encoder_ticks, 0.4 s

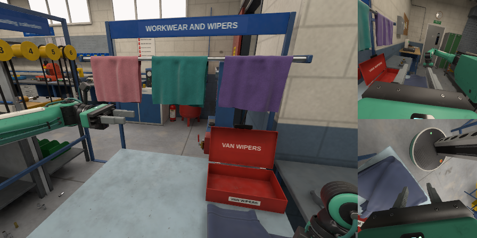R joints 92 59 -91 128 -72 81 0, 407 -195 161, -20 25 -95, -89 35 29, 50. L joints 123 64 -121 89 14 69 89, 591 283 449, 0 -100 1, -100 0 -1, 50. Torso joints 611. Base. Head 12 20. Camera 146 20 623, 92 19 -35, 21 -98 0
3100,2724,1009,3502,1228,2968,2045,50,3451,2778,670,3057,2210,2838,3062,50,611,0,0,2048,2184,2276

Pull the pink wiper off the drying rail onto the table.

3155,2680,975,3421,1522,2814,2329,50,3445,2780,677,3058,2206,2838,3063,50,612,0,0,2048,2184,2276
